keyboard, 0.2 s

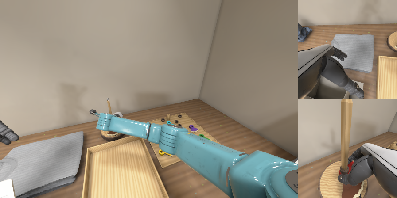R -222 451 536, -48 79 38, 59 -3 81, 22, tips 15 21 124, 15 73 126, 7 44 73. L -389 246 226, 50 86 -2, 78 -47 -41, 96, tips 15 12 123, 21 -106 124, 4 -106 125. Base. Head -36 28. Camera 530, 0 47 88, 100 0 0

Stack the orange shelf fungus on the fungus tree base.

R> d8 r7 s5 z2 thumb 1 -2 0 index 0 1 0
